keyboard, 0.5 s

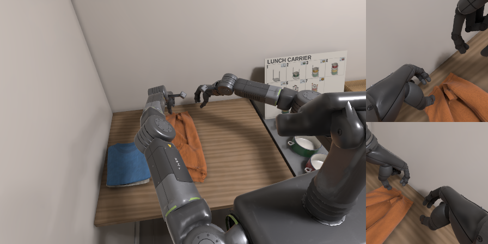R 57 672 831, -28 96 3, -40 -14 90, 25, tips 15 27 124, 24 67 125, 7 67 125, -10 40 66, -22 39 60. L -92 704 835, 7 99 11, -5 11 -99, 36, tips 15 -21 124, 24 -72 126, 6 -72 125, -10 -40 66, -21 -39 59. Base. Camera 764, -3 69 72, 100 4 0

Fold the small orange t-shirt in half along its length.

L> a28 r14 s17 e3 l2 x1
